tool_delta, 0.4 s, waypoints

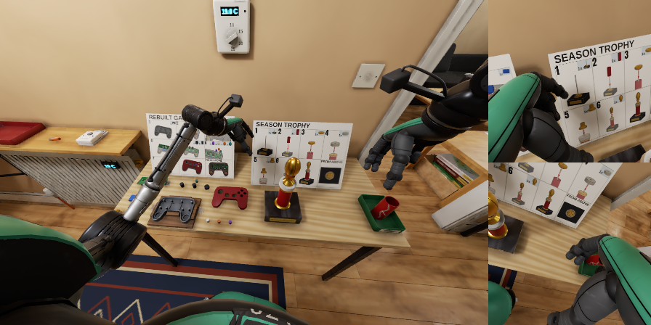R 301 274 244, -16 93 -33, 33 37 87, 80, tips 15 0 124, 24 94 126, 6 94 125, -10 41 66, -21 39 59. L 19 349 458, 58 81 -6, -10 0 -99, 59, tips 15 4 124, 15 -96 125, 6 -44 74, -10 -40 66, -21 -39 59. Base. Camera 629, -1 70 72, 100 1 0

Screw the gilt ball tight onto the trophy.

done
